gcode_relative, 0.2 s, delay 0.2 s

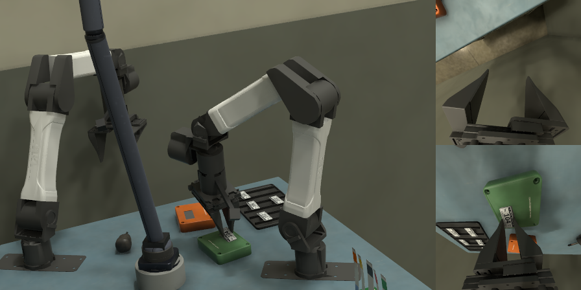R 155 -108 891, 25 5 -97, -60 79 -11, 19. L 388 221 970, -3 -2 -100, 4 100 -3, 75. Camera -1234 -446 1619, 91 22 -35, 20 -97 -9

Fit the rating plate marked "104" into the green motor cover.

T1 G91 G1 X-0.4 Y0.1 Z0.2 A0.0 B0.0 C0.0 S18.2
